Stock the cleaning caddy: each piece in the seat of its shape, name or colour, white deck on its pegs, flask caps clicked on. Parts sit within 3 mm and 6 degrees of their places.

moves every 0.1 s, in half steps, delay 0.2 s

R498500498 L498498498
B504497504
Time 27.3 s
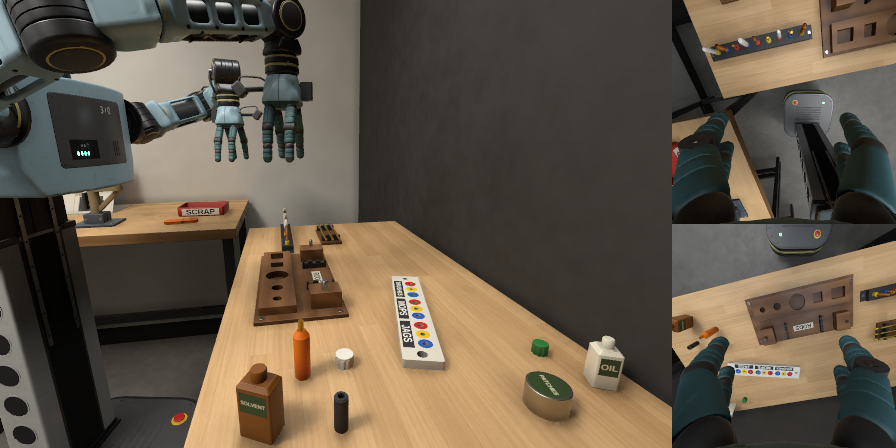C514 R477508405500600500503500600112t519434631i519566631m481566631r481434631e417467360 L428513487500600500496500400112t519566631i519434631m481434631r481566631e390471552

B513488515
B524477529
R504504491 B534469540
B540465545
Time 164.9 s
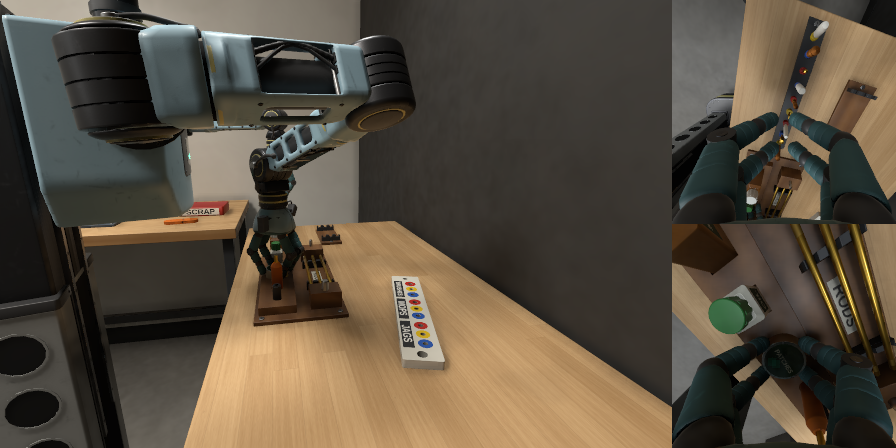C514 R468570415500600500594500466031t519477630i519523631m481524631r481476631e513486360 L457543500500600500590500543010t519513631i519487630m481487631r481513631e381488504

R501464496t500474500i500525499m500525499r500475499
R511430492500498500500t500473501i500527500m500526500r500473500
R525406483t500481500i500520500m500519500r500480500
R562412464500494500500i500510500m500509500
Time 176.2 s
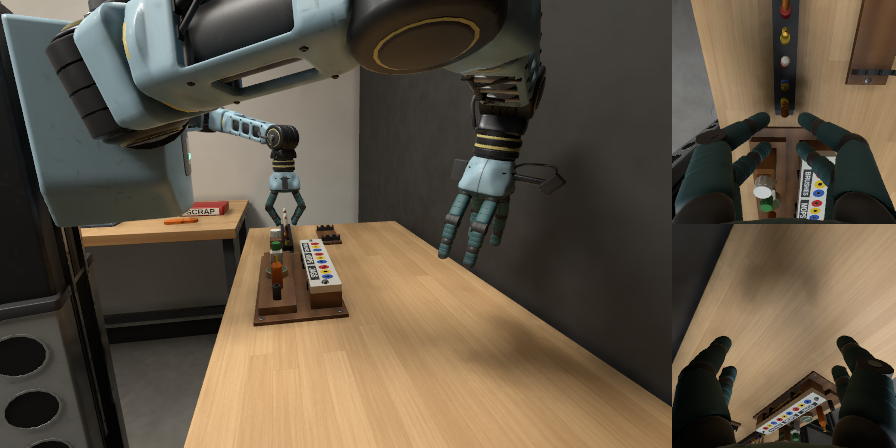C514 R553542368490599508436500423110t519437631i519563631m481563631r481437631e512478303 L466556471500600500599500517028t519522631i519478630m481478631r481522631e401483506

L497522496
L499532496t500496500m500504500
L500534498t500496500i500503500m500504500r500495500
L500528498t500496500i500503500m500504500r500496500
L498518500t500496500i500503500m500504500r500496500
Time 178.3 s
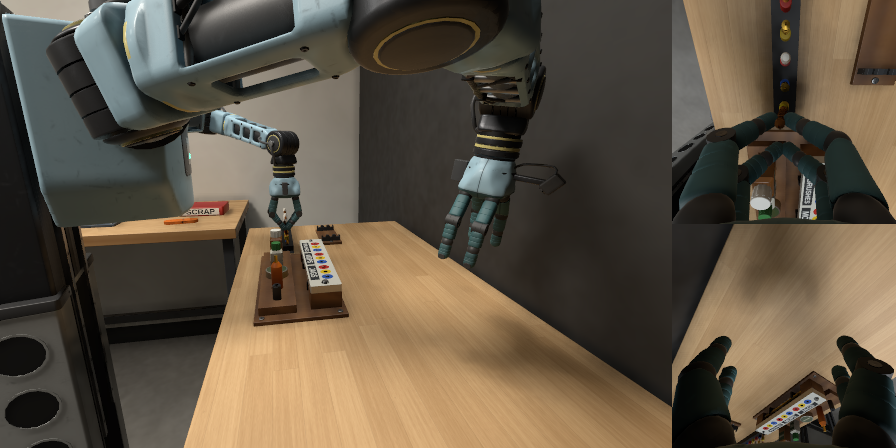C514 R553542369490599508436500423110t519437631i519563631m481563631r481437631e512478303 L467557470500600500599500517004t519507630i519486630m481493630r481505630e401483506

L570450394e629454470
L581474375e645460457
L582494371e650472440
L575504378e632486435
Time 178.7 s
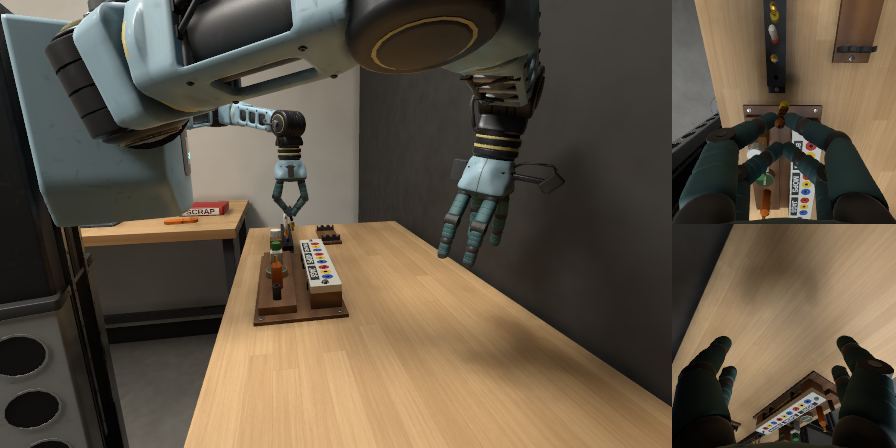C514 R553542369490599508436500423110t519437631i519563631m481563631r481437631e513478303 L475546458499600500599500517004t519507630i519486630m481493630r481505630e419477502

L556514406
L537520438
L518518468
L506510489
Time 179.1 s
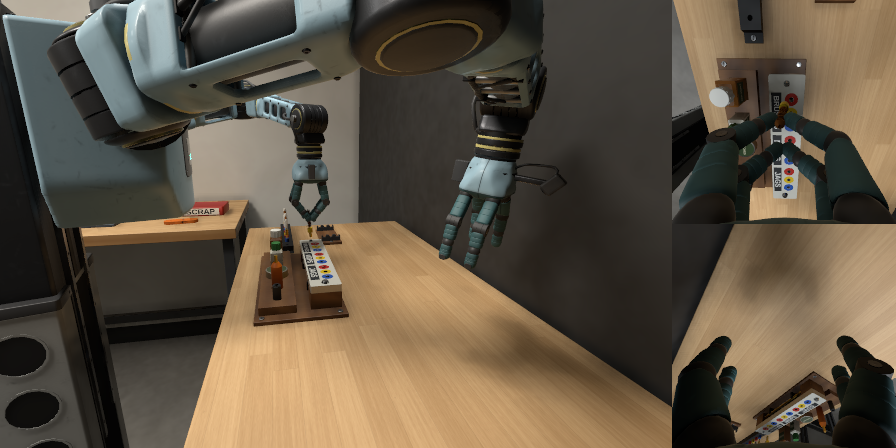C514 R554542368490599509436500423110t519437631i519563631m481563631r481437631e512478303 L488547438499600501599501517004t519507630i519486630m481493630r481505630e438475493

hold
hold
hold
R498500500
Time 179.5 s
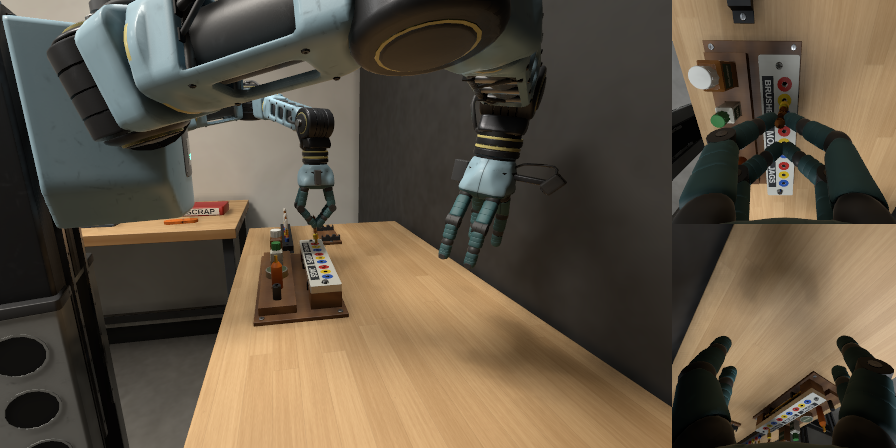C514 R554542368490599509436500423110t519437631i519563631m481563631r481437631e512478303 L489549436499600500599500517004t519507630i519486630m481493630r481505630e440476492

L498502500
L498506502499498504500
L501510504
L500512502499500504500
L498512502
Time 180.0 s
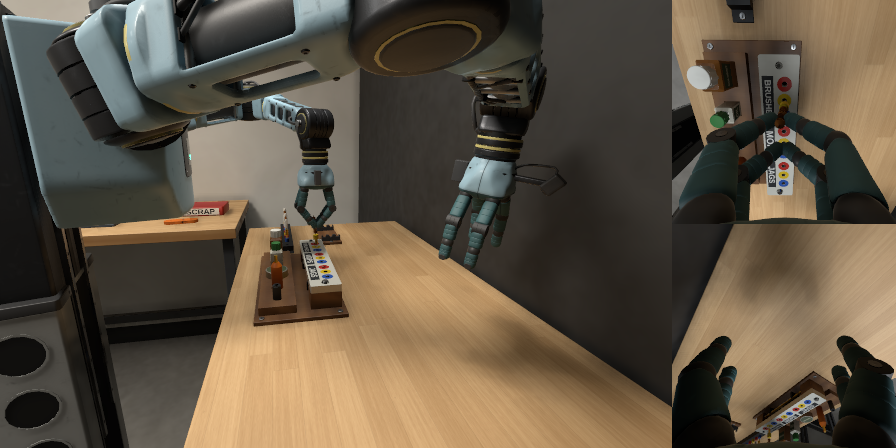C514 R554542368490599509436500423110t519437631i519563631m481563631r481437631e512479303 L489549436498600500598502517004t519507630i519486630m481493630r481505630e440476492

L498510500
hold
L498502500
hold
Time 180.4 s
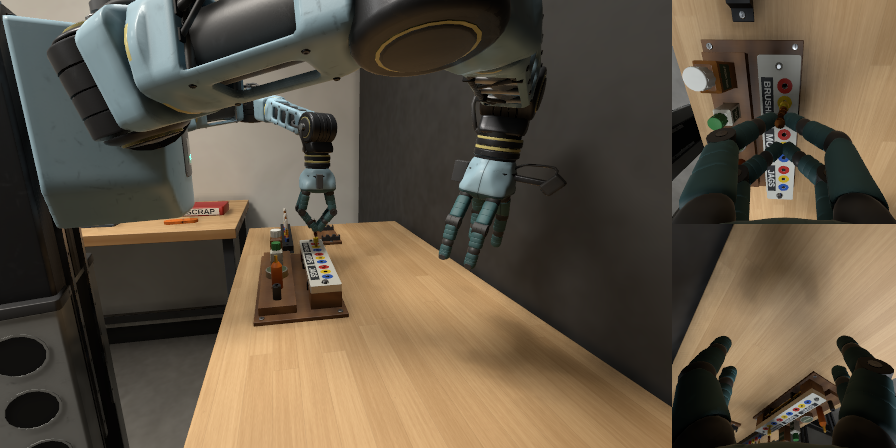C514 R554542368490599509436500423110t519437631i519563631m481563631r481437631e512479303 L490551437497600499598503517004t519507630i519486630m481493630r481505630e441477492

hold
L498508500t500497499i500506498m500505498r500495498
L496516501t500499500i500499500m500501500r500501500
L496516501t500502500i500498500m500498500r500502500
Lt500504500i500496500m500496500r500504500
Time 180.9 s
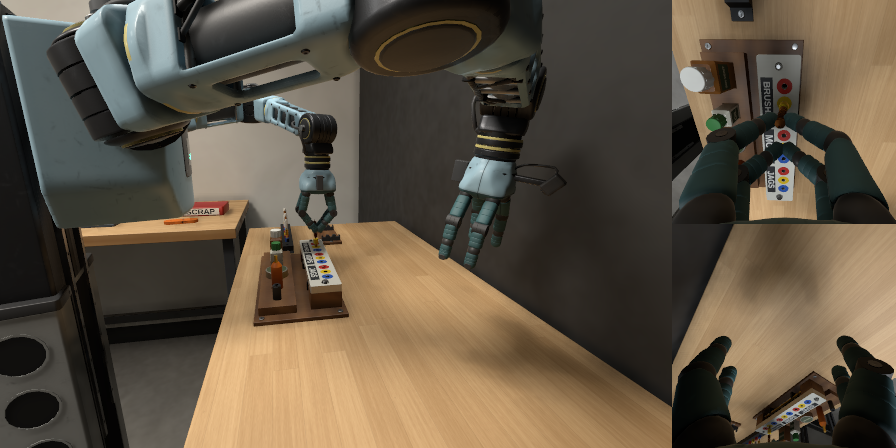C514 R554542368490599509436500423110t519437631i519563631m481563631r481437631e512479303 L490552437497600499598503517005t519507630i519486630m481493630r481505630e441478492

L498490500t500512500i500490500m500489500r500513500
L496472503t500513500i500489500m500488500r500514500
L484464523i500494500
L467470551t500505500i500501500m500494500r500507500
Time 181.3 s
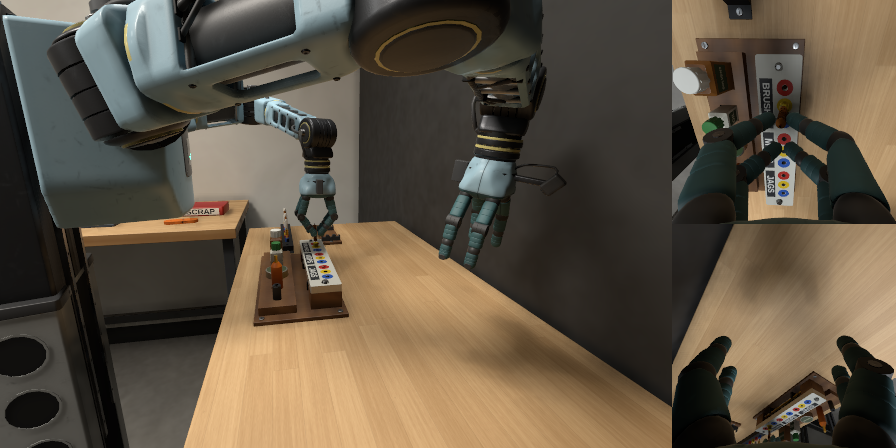C514 R554542368490599509436500423110t519437631i519563631m481563631r481437631e512479303 L490552437497600499598503517023t519517631i519478631m481485630r481515631e441478492

L447492587m500497501
L431514612500500498500i500502501
L422528628e367522559
L419534633502500498500e362526546
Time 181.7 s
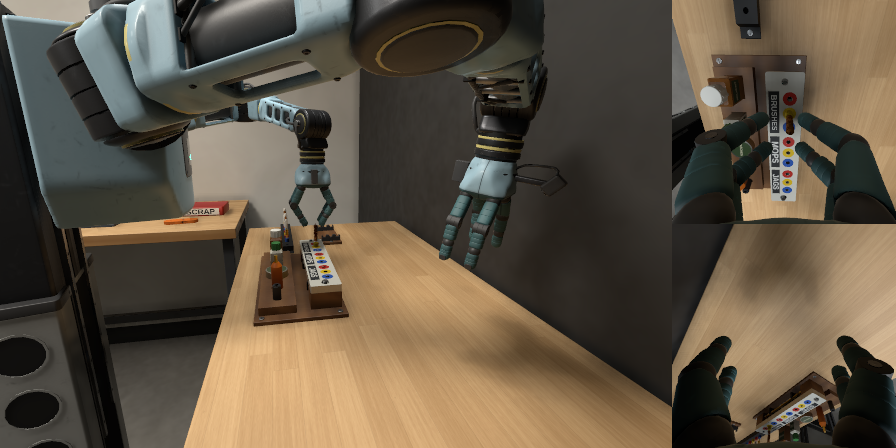C514 R554542368489599509436500423110t519437631i519563631m481563631r481437631e512479303 L484549446498600499598502517028t519522631i519478631m481479631r481521631e428478499

L422536626
L429538613502500498500
L447538585
L464534556
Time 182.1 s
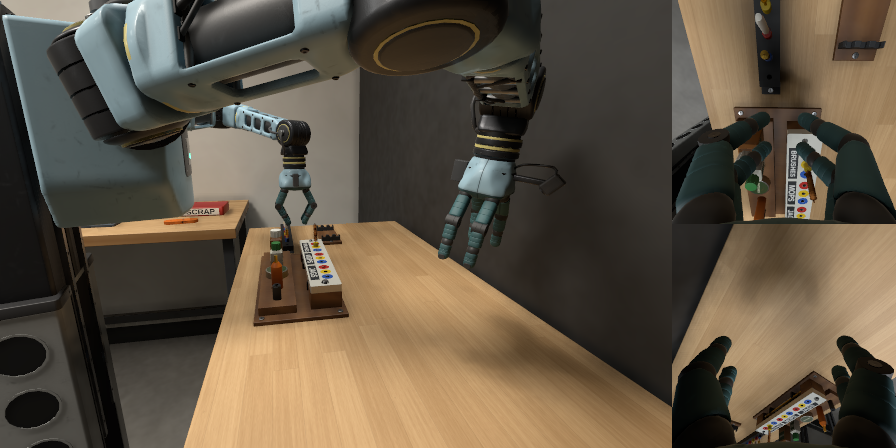C514 R553542369490599509436500423110t519437631i519563631m481563631r481437631e512479303 L470556470500600499599501517028t519522631i519478632m481478631r481522631e404483506

L481524530
hold
hold
hold
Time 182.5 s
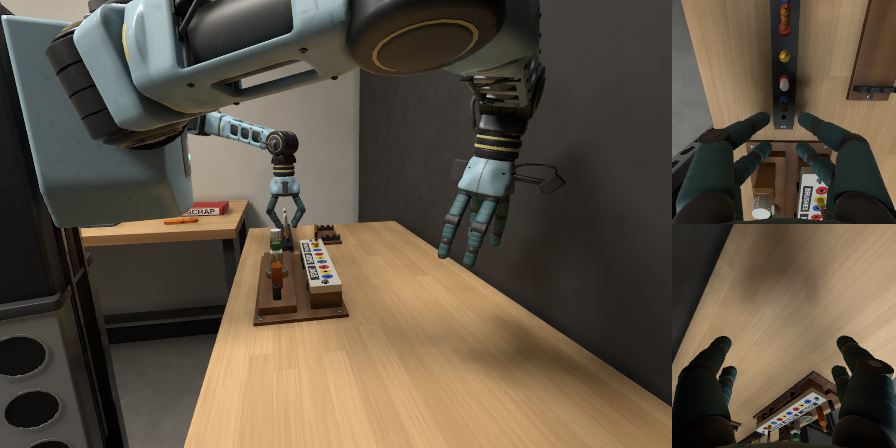C514 R554542369490599508436500423110t519437631i519563631m481563631r481437631e513479303 L465560477500600499599500517028t519522631i519478632m481478631r481522631e396486506

hold
hold
hold
L498510498t500496501i500507500m500505500r500496501
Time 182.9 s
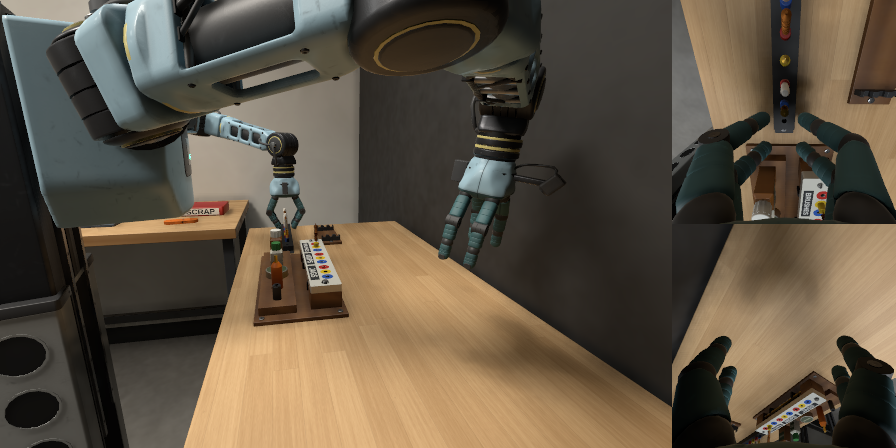C514 R553542369490599508436500423110t519437631i519563631m481563631r481437631e513479303 L465560478500600499599500517028t519522631i519478632m481478631r481522631e397486506

L498520498502500500500
L498528498t500496500i500507499m500505500
L498530498t500494500i500507499m500505500r500495500
L500524498t500494500i500506500m500505500r500494500
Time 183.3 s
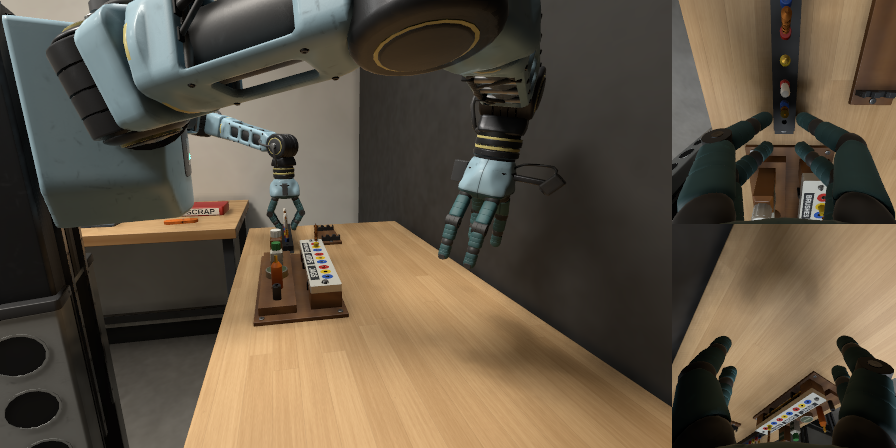C514 R553542369490599508436500423110t519437631i519563631m481563631r481437631e513479303 L465562477500600500599500517020t519519631i519483632m481482631r481519631e397487506

L498516498i500505500m500505500r500494500
Lt500495500i500505500m500505500r500494500
Lt500494500i500506500m500505500r500494500
Lt500499500i500501500m500505500r500494500
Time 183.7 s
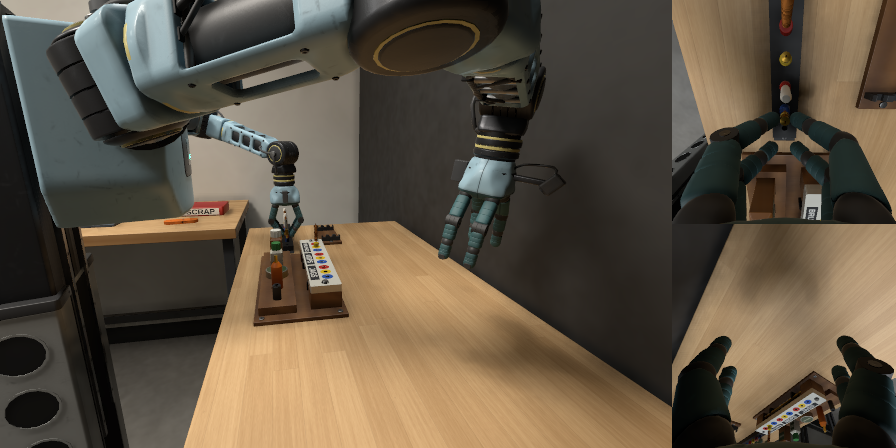C514 R554542369490599508436500423110t519437631i519563631m481563631r481437631e513479303 L465566477500600500599500517008t519513631i519489631m481487631r481513631e398487506

Lt500500499m500505500r500494500
Lt500498499i500503499r500497500
Lt500493498i500509497m500504498r500495498
Lt500490497i500514495m500509495r500491495
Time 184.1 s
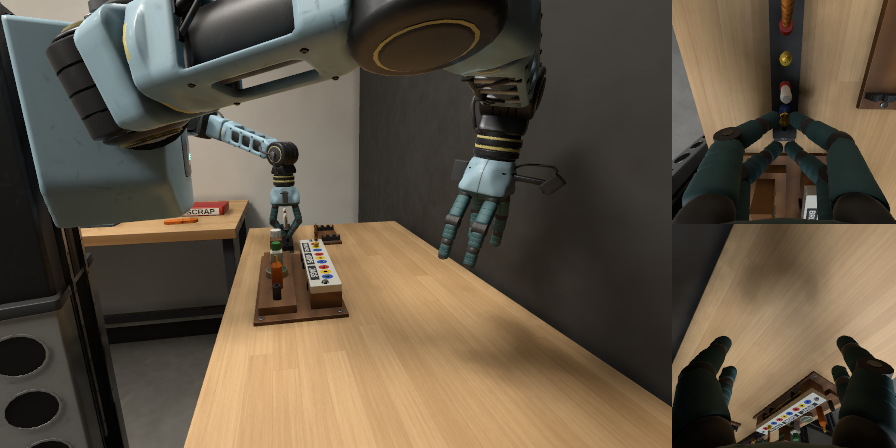C514 R554542369490599508436500423110t519437631i519563631m481563631r481437631e513479303 L465566477500600500599500517008t519513632i519489632m481492631r481507632e398487506

Lt500488495i500517492m500512493r500488493
L500498498m500511494
L500494498
L498484500t500490496
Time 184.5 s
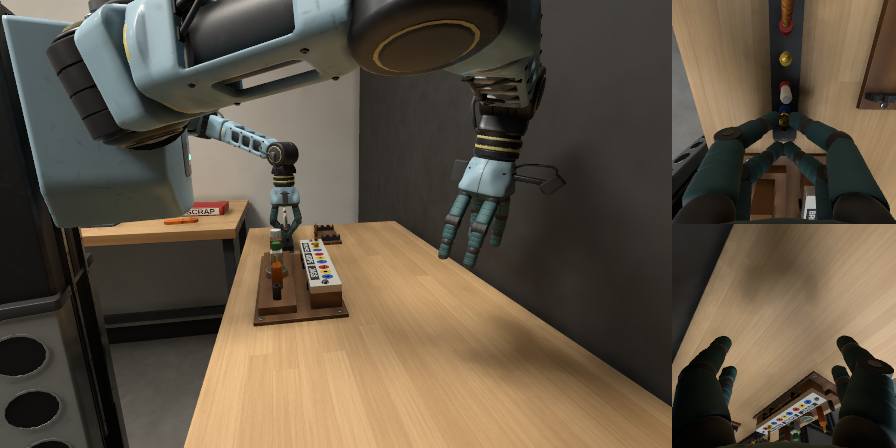C514 R553542369490599508436500423110t519437631i519563631m481563631r481437631e513479303 L465567477500600500599500517004t519510631i519490632m481494630r481505630e398487506

L498470500
L500448498
L500430490
L511416461e520468498
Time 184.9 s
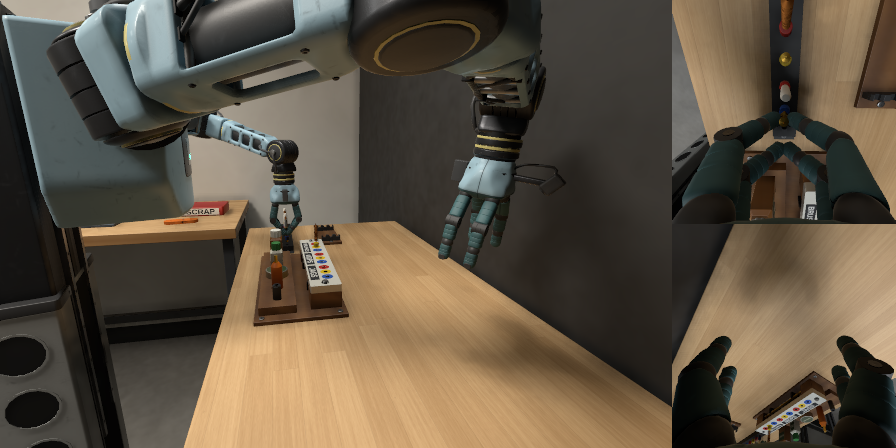C514 R554542369490599508436500423110t519437631i519563631m481563631r481437631e513479303 L465562477500600500599500517004t519510631i519490632m481494630r481505630e397487506

L523414427e552456496
L538434389
L548464365
L552488350
